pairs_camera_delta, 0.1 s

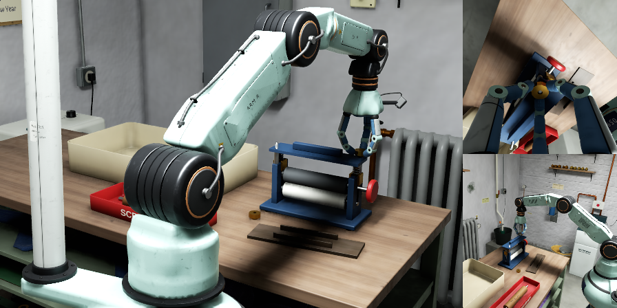R 311 -11 1546, 0 95 30, -46 26 -85, 23, tips 0 -19 146, 17 10 146, -17 9 146. Base. Camera 638, 0 -95 -30

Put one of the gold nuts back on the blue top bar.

position x=+0 y=+1 z=+0 rotation rx=-0.5 ry=-3.8 rz=-1.2 grip=-13 thumb thumb_x=+0 thumb_y=-1 thumb_z=+0 index index_x=+1 index_y=+0 index_z=+0 middle middle_x=-1 middle_y=+1 middle_z=+0 | base forward=+0 left=+0 turn_left=+0.0
